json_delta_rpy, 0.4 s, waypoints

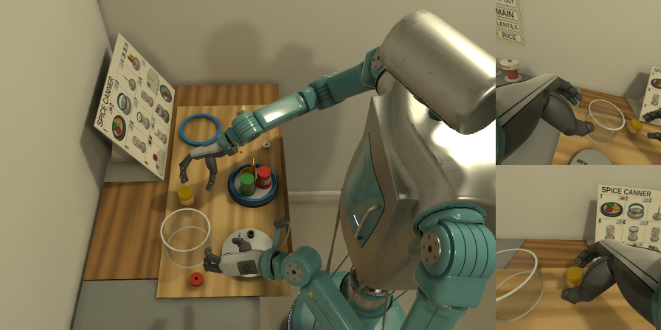R 535 -178 115, 24 53 -81, 92 -40 1, 60, tips 15 9 124, 24 84 126, 7 84 125. L 448 83 210, 37 -71 -60, -89 -45 -2, 52, tips 15 -13 125, 21 -80 125, 4 -81 125. Base. Camera 385 593 1180, 0 -62 -79, -100 1 -1

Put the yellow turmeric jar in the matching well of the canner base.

{"right": {"position": {"x": 33.9, "y": -23.1, "z": -18.7}, "rotation": {"roll": -1.3, "pitch": 0.7, "yaw": 8.8}, "thumb": {"thumb_x": 0.2, "thumb_y": 0.2, "thumb_z": 0.0}, "index": {"index_x": 0.0, "index_y": 0.2, "index_z": 0.0}, "middle": {"middle_x": 0.0, "middle_y": 0.2, "middle_z": 0.0}}, "left": {"position": {"x": -1.3, "y": 8.4, "z": 0.0}, "rotation": {"roll": -2.4, "pitch": -0.3, "yaw": 2.8}, "thumb": {"thumb_x": 0.0, "thumb_y": -0.2, "thumb_z": 0.0}, "index": {"index_x": -0.1, "index_y": -0.7, "index_z": 0.0}}}
